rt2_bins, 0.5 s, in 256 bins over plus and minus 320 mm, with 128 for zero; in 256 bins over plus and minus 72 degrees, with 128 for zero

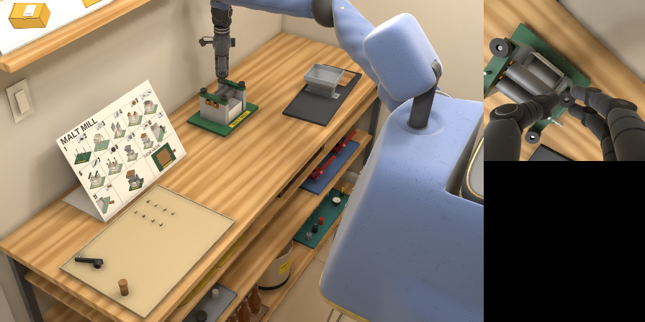R 947 -610 148, 1 0 -100, 57 -82 0, 13, tips 0 -18 176, 15 18 178, -15 17 177. Base. Camera -147 1031 1297, 41 -67 -63, -85 -53 1

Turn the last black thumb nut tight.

0 127 127 128 128 128 201 212 128 124 129 128 132 129 128 132 128 128 128 128
